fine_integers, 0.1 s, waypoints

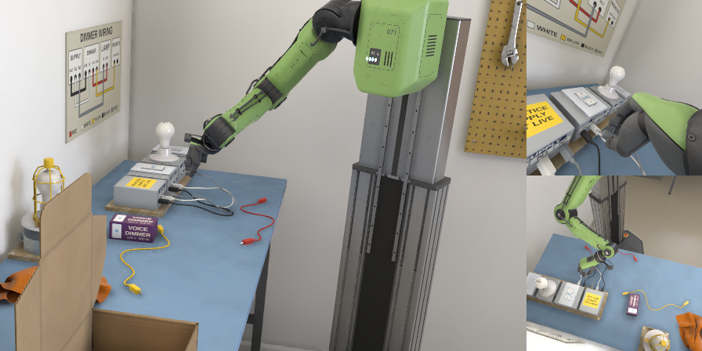R 215 -514 102, -3 -30 -95, -64 -73 25, 6, tips 16 35 124, 24 56 125, 7 57 125, -10 43 56. Base. Camera 1689 720 701, -80 -53 -30, -57 81 9
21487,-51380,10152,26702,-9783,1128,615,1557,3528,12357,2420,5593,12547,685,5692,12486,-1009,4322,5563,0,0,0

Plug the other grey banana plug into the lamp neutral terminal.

21402,-51356,10227,26773,-9774,1211,0,1812,5997,11309,2097,4234,11976,554,4513,11908,-1006,4234,5557,7,-1,-1629
